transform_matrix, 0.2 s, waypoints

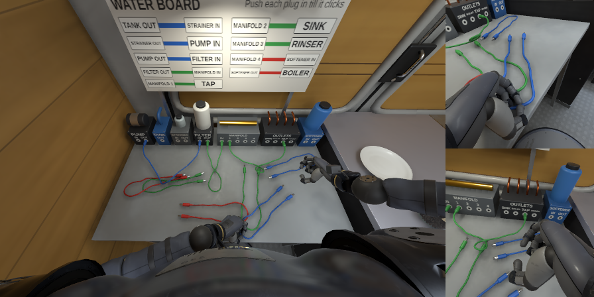R 360 -340 164, 18 46 -87, 93 -36 0, 14, tips 17 26 106, 17 67 107, 6 44 74, -10 40 66, -21 39 60. L 179 -95 -1, -32 -38 -87, -75 66 -2, 0, tips 18 -38 107, 19 -53 109, 6 -43 73, -10 -40 65, -21 -39 59. Base. Head -6 54. Camera 122 -7 703, 58 -6 -81, -10 -100 0
right matrix: 0.315 0.931 0.182 0.360 0.812 -0.364 0.457 -0.340 0.491 0.003 -0.871 0.164; gripper: 0.014; thumb: 0.017 0.026 0.106; index: 0.017 0.067 0.107; middle: 0.006 0.044 0.074; ring: -0.010 0.040 0.066; little: -0.021 0.039 0.060
left matrix: -0.584 -0.747 -0.316 0.179 -0.645 0.664 -0.378 -0.095 0.492 -0.016 -0.870 -0.001; gripper: 0.000; thumb: 0.018 -0.038 0.107; index: 0.019 -0.053 0.109; middle: 0.006 -0.043 0.073; ring: -0.010 -0.040 0.065; little: -0.021 -0.039 0.059
base: 0.000 0.000 0.000
head: -0.099 0.948

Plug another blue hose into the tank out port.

right matrix: 0.316 0.931 0.181 0.360 0.812 -0.364 0.457 -0.340 0.491 0.003 -0.871 0.163; index: 0.017 0.066 0.107; ring: -0.010 0.040 0.067; little: -0.021 0.038 0.060
left matrix: -0.576 -0.747 -0.333 0.179 -0.648 0.665 -0.371 -0.094 0.498 0.002 -0.867 -0.006; thumb: 0.020 -0.056 0.096; index: 0.023 -0.036 0.097; middle: 0.006 -0.043 0.071; ring: -0.010 -0.040 0.063; little: -0.020 -0.039 0.056
